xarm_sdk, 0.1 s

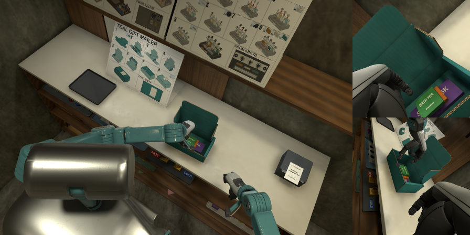R 418 -272 932, 3 3 -100, 71 71 4, 29, tips 15 17 124, 15 77 125, 6 43 74. L 537 -11 896, 1 0 -100, -100 -6 -1, 38, tips 15 -10 124, 15 -83 125, 6 -44 75. Base. Camera 21 -229 1945, 47 25 -85, 54 -84 5
right.set_servo_cartesian([418.3, -272.3, 932.0, 177.9, 0.0, 135.0])
right.set_gripper_position(255)
right.move_thumb(15.2, 16.5, 124.4)
right.move_index(15.3, 77.3, 125.0)
right.move_middle(6.1, 43.4, 74.2)
left.set_servo_cartesian([537.3, -11.0, 896.1, -179.6, -0.3, -86.8])
left.set_gripper_position(337)
left.move_thumb(15.2, -10.3, 124.3)
left.move_index(14.7, -83.2, 125.2)
left.move_middle(5.8, -43.7, 74.5)
base.move(0.0, 0.0, 0.0)

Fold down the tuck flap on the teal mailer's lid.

right.set_servo_cartesian([420.0, -270.5, 932.0, 178.0, 0.3, 135.5])
right.set_gripper_position(256)
right.move_thumb(15.5, 16.7, 124.2)
right.move_index(15.3, 76.9, 125.0)
right.move_middle(6.1, 43.4, 74.9)
left.set_servo_cartesian([510.6, -0.6, 912.5, -175.8, -1.1, -86.9])
left.set_gripper_position(338)
left.move_thumb(15.2, -10.4, 124.3)
left.move_index(14.7, -83.4, 125.2)
left.move_middle(5.7, -43.9, 74.1)
base.move(0.0, 0.1, 0.0)
